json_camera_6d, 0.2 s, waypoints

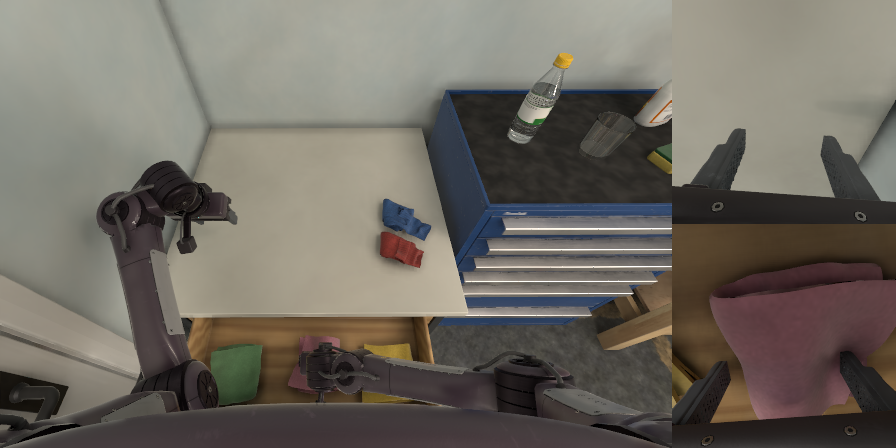R -26 353 824, 0 30 95, -100 -2 0, 96. L -271 -11 716, 0 24 97, -100 0 0, 66. Base. Head 0 54. Camera 1518, 0 -58 -81
{"right": {"position": [-0.026, 0.353, 0.824], "rotation": [-0.017, 0.953, -0.304, -1.000, -0.017, 0.003], "gripper": 0.096}, "left": {"position": [-0.271, -0.011, 0.716], "rotation": [0.000, 0.971, -0.239, -1.000, 0.000, 0.000], "gripper": 0.066}, "base": [0.000, 0.000, 0.000], "head": [0.000, 0.949]}

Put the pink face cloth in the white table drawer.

{"right": {"position": [-0.029, 0.353, 0.825], "rotation": [-0.013, 0.953, -0.304, -1.000, -0.013, 0.002], "gripper": 0.103}, "left": {"position": [-0.271, -0.011, 0.716], "rotation": [0.000, 0.971, -0.239, -1.000, 0.000, 0.000], "gripper": 0.066}, "base": [0.000, 0.000, 0.000], "head": [0.000, 0.949]}
